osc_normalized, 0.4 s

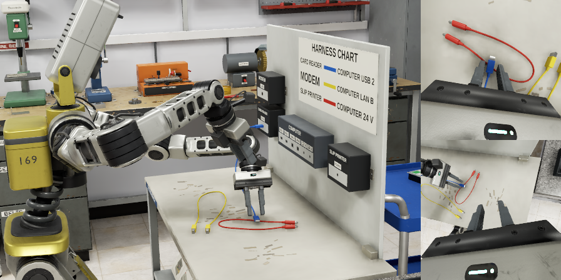R 458 -287 1073, 49 20 -85, 37 -93 0, 31. L 562 -51 829, -7 -50 -87, -99 15 0, 27. Base. Camera -10 -1727 1514, 25 94 -25, 96 -26 -4

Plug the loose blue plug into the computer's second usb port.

[0.000, 0.000, 0.000, 0.000, 0.000, 0.000, 0.43, 0.001, 0.001, -0.039, 0.000, 0.000, 0.000, 0.51, 0.000, 0.000, 0.000]
